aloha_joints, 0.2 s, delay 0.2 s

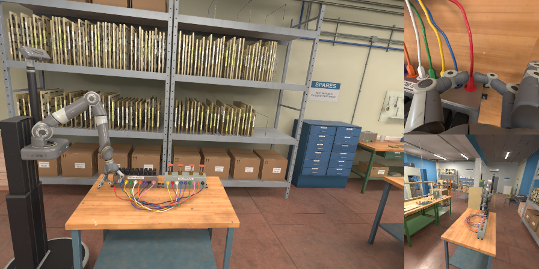R joints -18 48 -13 126 138 10 49, 524 32 63, 24 -3 -97, -97 3 -24, 8, tips 0 -17 157, 30 120 161, 0 14 159, -30 115 165. Torso joints 978. Base. Camera 863 -1673 925, 18 95 -24, 98 -17 8
[-0.307, 0.844, -0.219, 2.191, 2.410, 0.174, 0.862, 0.05, 0.000, -0.017, 0.157, 0.030, 0.120, 0.161, 0.000, 0.014, 0.159, -0.030, 0.115, 0.165, 0.978, 0.000, 0.000, 0.000]

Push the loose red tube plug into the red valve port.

[-0.135, 0.713, -0.107, 2.245, 2.327, 0.065, 0.880, 0.21, 0.000, -0.032, 0.159, 0.030, 0.125, 0.157, 0.000, 0.029, 0.160, -0.030, 0.125, 0.157, 0.978, 0.000, 0.000, 0.000]
